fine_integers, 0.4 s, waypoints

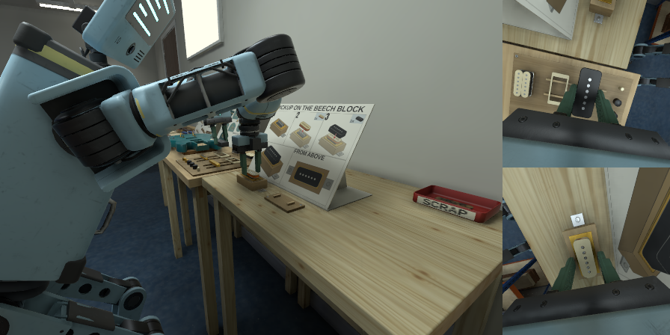R 500 -149 54, 1 -1 -100, 99 -16 1, 42. L 538 98 120, -4 -25 -97, -99 16 0, 35. Base. Camera 23 -746 285, 60 75 -28, 78 -63 -3
49975,-14904,5419,23790,20319,111,4204,53846,9792,11967,19058,-22395,2482,3487,0,0,0

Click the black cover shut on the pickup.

49525,-18651,9962,23797,20318,105,4504,53292,6257,11766,19059,-22396,2487,0,1,-1,0
